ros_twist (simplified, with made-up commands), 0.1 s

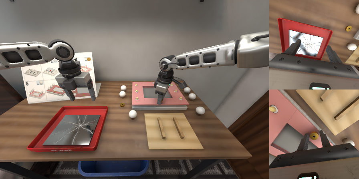R 518 -99 837, 0 0 -100, -91 41 0, 38. L 420 280 902, 0 0 -100, 11 -99 0, 87. Base. Head 6 36. Camera 127 9 1178, 81 8 -58, 10 -100 0

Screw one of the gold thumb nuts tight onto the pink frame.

right_twist: {linear: {x: 0.000, y: 0.000, z: 0.000}, angular: {x: 0.00, y: 0.00, z: 1.04}}
right_gripper: {position: 0.038}
left_twist: {linear: {x: 0.000, y: 0.000, z: 0.000}, angular: {x: 0.00, y: 0.00, z: 0.00}}
left_gripper: {position: 0.087}
cmd_vel: {linear: {x: 0.000, y: 0.000}, angular: {z: 0.00}}
head: {pan: 0.00, tilt: 0.00}
